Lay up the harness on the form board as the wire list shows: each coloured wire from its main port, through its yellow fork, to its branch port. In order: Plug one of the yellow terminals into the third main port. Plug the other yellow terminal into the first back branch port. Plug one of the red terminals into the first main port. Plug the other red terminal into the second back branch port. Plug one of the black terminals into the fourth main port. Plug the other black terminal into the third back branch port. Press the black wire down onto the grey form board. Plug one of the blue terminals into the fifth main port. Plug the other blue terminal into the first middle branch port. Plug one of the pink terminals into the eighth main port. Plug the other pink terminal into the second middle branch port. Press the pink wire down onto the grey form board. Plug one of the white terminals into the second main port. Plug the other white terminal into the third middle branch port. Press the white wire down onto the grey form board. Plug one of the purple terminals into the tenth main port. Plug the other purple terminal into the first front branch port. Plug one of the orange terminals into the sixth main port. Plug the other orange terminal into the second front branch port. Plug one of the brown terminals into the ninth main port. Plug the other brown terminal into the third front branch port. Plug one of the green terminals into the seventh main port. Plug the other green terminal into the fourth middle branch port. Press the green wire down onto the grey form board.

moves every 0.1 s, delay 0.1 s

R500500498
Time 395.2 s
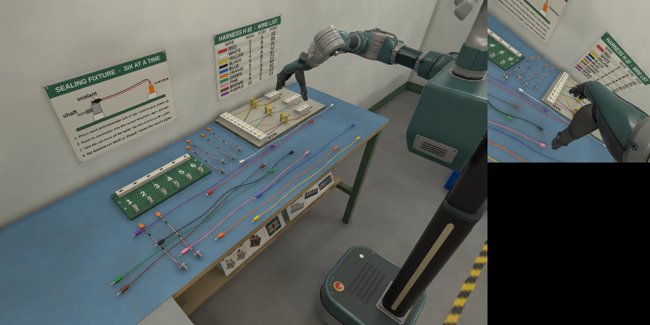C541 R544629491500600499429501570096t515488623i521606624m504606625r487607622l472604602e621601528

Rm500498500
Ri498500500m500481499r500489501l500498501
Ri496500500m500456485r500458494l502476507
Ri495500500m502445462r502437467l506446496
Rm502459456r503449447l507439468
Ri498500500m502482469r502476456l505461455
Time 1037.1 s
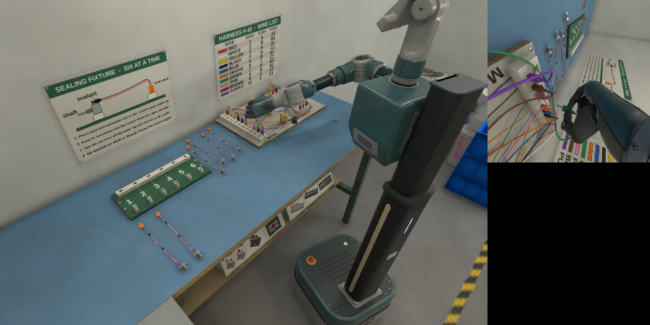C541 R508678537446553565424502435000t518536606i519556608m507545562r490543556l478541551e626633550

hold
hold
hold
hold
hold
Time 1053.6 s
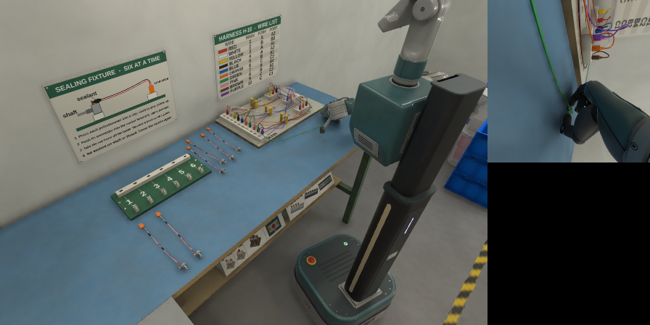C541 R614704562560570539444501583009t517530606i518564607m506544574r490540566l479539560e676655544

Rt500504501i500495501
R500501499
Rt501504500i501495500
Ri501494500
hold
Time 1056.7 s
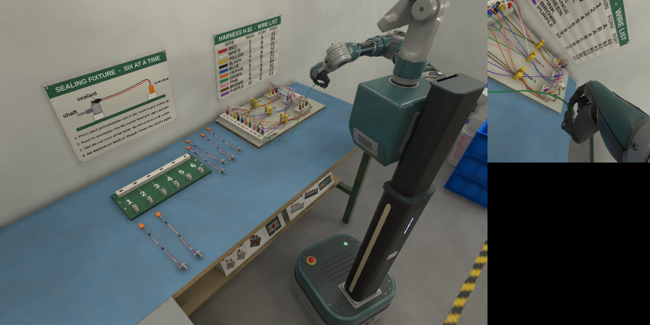C541 R582646545525595519449496586000t518537605i519556607m506545562r490543555l478542550e655601554

R469448479491502516500t501511495i502489493e493461489
R468448480491502517500t501510495e491479493
R468448480491502517500t501507497i501492495e489485494
R469448479491502518500t501508496i502491494e489486494
R469449478491502519500t501508497i502492495e489487494
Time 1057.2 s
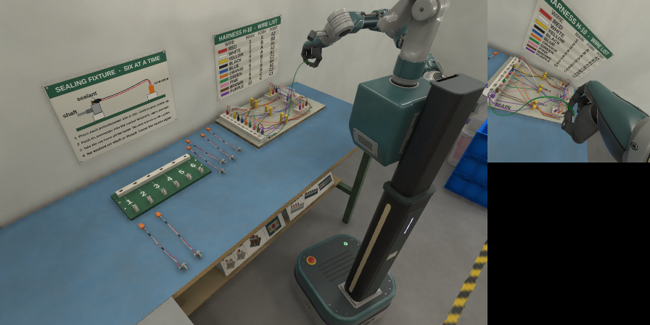C541 R565620535496600504454495589000t518537605i519556607m506545562r490543555l478542551e650586550

R469449478490502519500t501509496i501491494
R470450478490502520500t501507497i501492495
R470450478490502520500
R470450478490502520500t501510495i502490494
R469450478489502520500t501509496i502491495
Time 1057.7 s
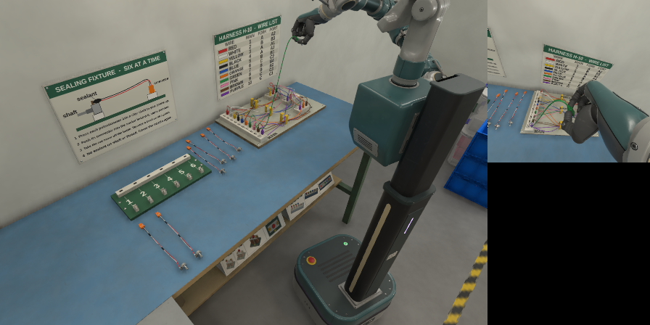C541 R548594525463592489460495591000t518537605i519556607m506545562r490543555l478542551e642581546

R469451477489502521500t501511494i502489493e484489491
R470452478490502520500t502513493i503487491
R475457480492502518500t502515491i502485489
R479466484493502514500t503517490i500484488
R487480490496501509500t503519489i503482486
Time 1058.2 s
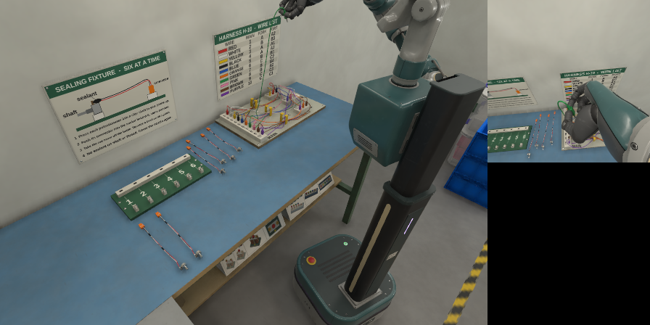C541 R533571515436573477464497593000t518537604i519556607m506545562r490543555l478542551e634576542

Rt502515493i503485490l501500500
Rt501510496i502489493m500500499r500501499l500500499
Rt500506498i501492495
Rt501506498
Rt502507497r500500501l501500500
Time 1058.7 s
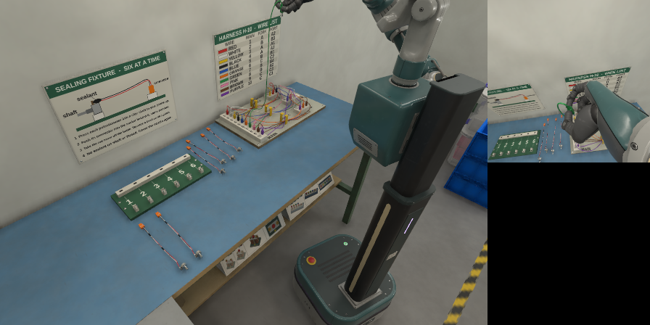C541 R532569514433571477465497593000t517537605i519556607m506545562r490544554l477542550e633576541

hold
R499500498
hold
hold
hold
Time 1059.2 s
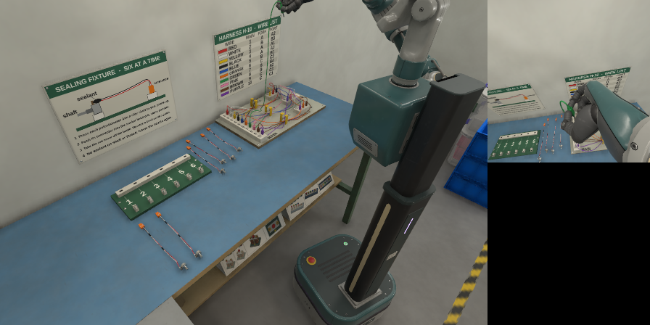C541 R532569514433571477465497593000t519537605i519556607m506545562r490544556l478542550e633576541

hold
hold
hold
hold
hold
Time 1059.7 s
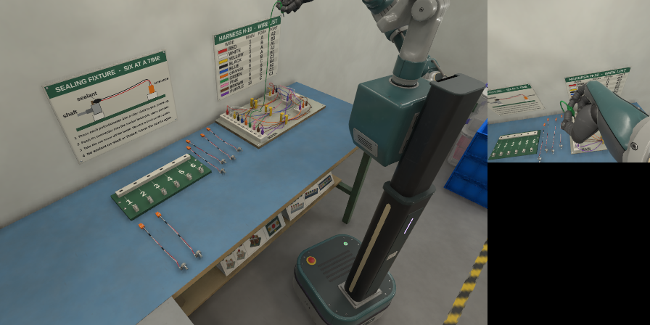C541 R532569514433571477465497593000t519537605i519556607m506545562r490544556l478542550e633576541

hold
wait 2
R506500512498502498500
R513500527497503496500
R520499541495505494500
R523499546495505494500
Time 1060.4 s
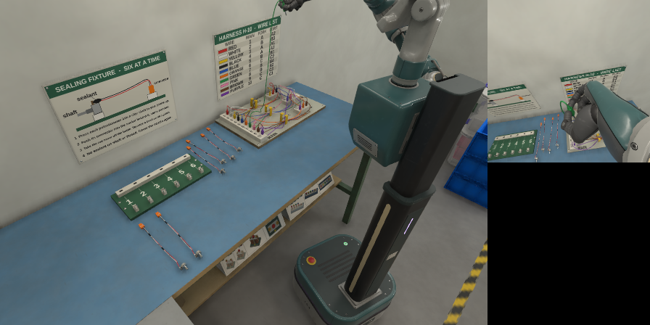C541 R537569524436573476468503595000t519537605i519556607m506545562r490544556l478542550e637578544

R524499548495505493500
R523501549495505493500e520505506
R523503548495506493500
R523505548495506493500
R523510547495505493500
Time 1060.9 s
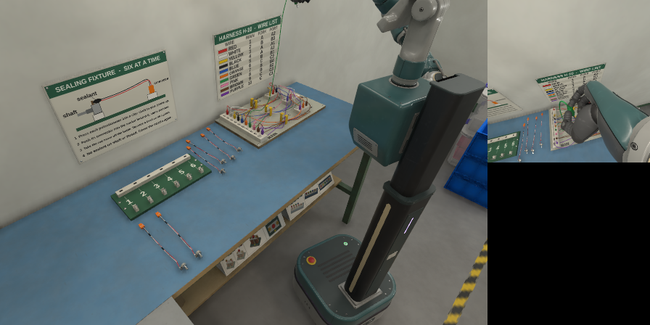C541 R550570549442577474478515596000t519537605i519556607m506545562r490544556l478542550e647581547

R522514547495505493500
R522520545495505493500
R521523543495505493500t500509495i502491494m500500501l500499501
R520527541496505494500t500508496i502492495
R519530540496505494500
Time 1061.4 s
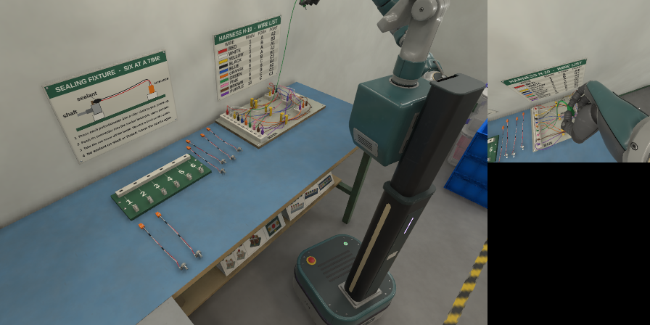C541 R562581571449581471488527596000t518537605i519556607m506545562r490544556l478542551e653587550

R519533539496505494500e512513505
R519534537496504494500
R519535537497504495500
R518534536497504495500
R516531533497504495500
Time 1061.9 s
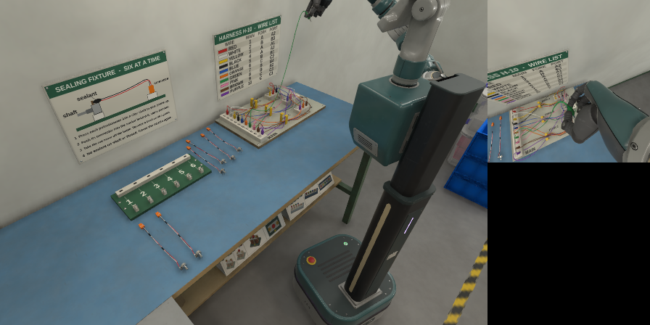C541 R572598591454583468498534594000t518537605i520556607m506545562r490544556l478541551e658595552

R513525526497503496500t501509496i501491494
R508515514t501507497i501492495
R503505504500501499500
hold
hold
